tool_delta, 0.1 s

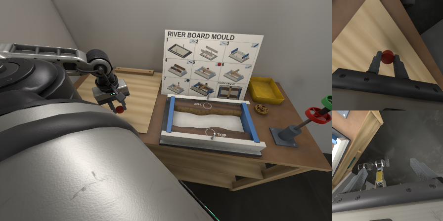R 433 226 -43, 0 100 0, 70 0 -71, 110. L -196 411 333, -1 100 1, -88 0 -47, 30. Base. Head 45 52. Camera 487, 0 79 62, 100 0 0

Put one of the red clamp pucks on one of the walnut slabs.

R500500500 L539448488501501514490 B500500500
